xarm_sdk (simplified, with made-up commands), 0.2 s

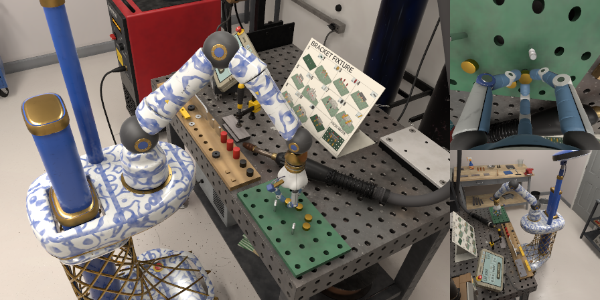R 436 -254 45, 0 1 -100, 37 93 1, 17, tips 0 -16 145, 15 9 146, -14 8 146. Base. Camera -161 -922 1031, 36 66 -66, 88 -47 0
arm.set_servo_cartesian([435.6, -253.6, 45.1, 179.7, -0.1, 158.3])
arm.set_gripper_position(101)
arm.move_thumb(0.0, -16.0, 145.0)
arm.move_index(14.6, 9.0, 145.7)
arm.move_middle(-13.9, 8.2, 145.5)
base.move(0.0, 0.0, 0.0)

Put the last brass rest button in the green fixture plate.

arm.set_servo_cartesian([435.7, -253.6, 38.9, 179.7, -0.1, 158.4])
arm.set_gripper_position(78)
arm.move_thumb(0.0, 6.9, 131.1)
arm.move_index(-15.6, -10.3, 121.2)
arm.move_middle(16.8, -8.1, 122.5)
